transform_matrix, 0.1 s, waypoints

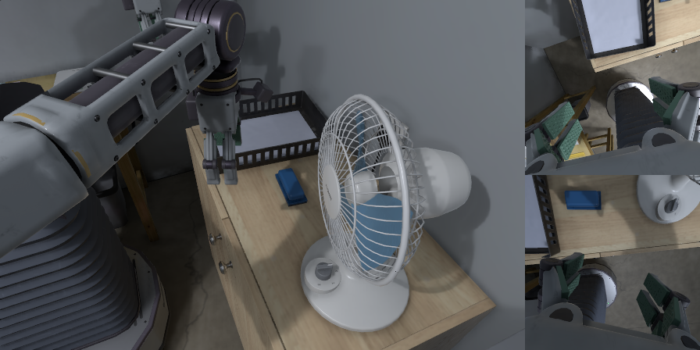R 543 -300 221, 0 0 -100, -39 -92 0, 95. L 495 75 291, 0 0 -100, 0 -100 0, 112. Camera 440 -749 612, 26 68 -69, 93 -37 -1
right matrix: 0.921 -0.390 -0.005 0.543 -0.390 -0.921 0.004 -0.300 -0.006 -0.002 -1.000 0.221; gripper: 0.095
left matrix: 1.000 0.001 0.002 0.495 0.001 -1.000 -0.002 0.075 0.002 0.002 -1.000 0.291; gripper: 0.112

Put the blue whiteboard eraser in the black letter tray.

right matrix: 0.789 -0.615 0.004 0.575 -0.615 -0.789 0.004 -0.280 0.001 -0.005 -1.000 0.203; gripper: 0.090
left matrix: 1.000 0.001 -0.001 0.486 0.001 -1.000 0.001 0.120 -0.001 -0.001 -1.000 0.297
